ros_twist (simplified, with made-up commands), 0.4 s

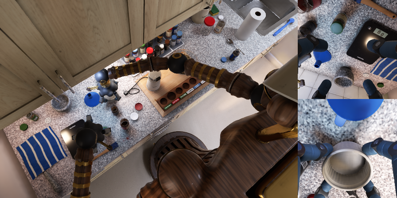R 689 226 63, -2 0 -100, 36 -93 -1, 81, tips 0 -49 178, 50 0 178, 0 51 178, -51 0 179. L 475 437 270, 29 -2 -96, -88 40 -27, 103, tips 0 61 179, 61 0 179, 0 -62 179, -61 0 179. Base. Camera 171 337 1333, 25 -23 -94, -60 -80 3

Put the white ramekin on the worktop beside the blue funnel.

right_twist: {linear: {x: 0.024, y: 0.019, z: -0.056}, angular: {x: 0.00, y: -0.01, z: 0.02}}
right_gripper: {position: 0.066}
right_thumb: {thumb_x: 0.000, thumb_y: 0.000, thumb_z: 0.000}
right_index: {index_x: 0.000, index_y: 0.000, index_z: 0.000}
right_middle: {middle_x: 0.000, middle_y: 0.000, middle_z: 0.000}
right_ring: {ring_x: 0.000, ring_y: 0.000, ring_z: 0.000}
left_twist: {linear: {x: -0.013, y: 0.042, z: -0.004}, angular: {x: 0.00, y: -0.11, z: 0.11}}
left_gripper: {position: 0.104}
left_thumb: {thumb_x: 0.000, thumb_y: 0.000, thumb_z: 0.000}
left_index: {index_x: 0.000, index_y: 0.000, index_z: 0.000}
left_middle: {middle_x: 0.000, middle_y: 0.000, middle_z: 0.000}
left_ring: {ring_x: 0.000, ring_y: 0.000, ring_z: 0.000}
cmd_vel: {linear: {x: 0.000, y: 0.000}, angular: {z: 0.000}}
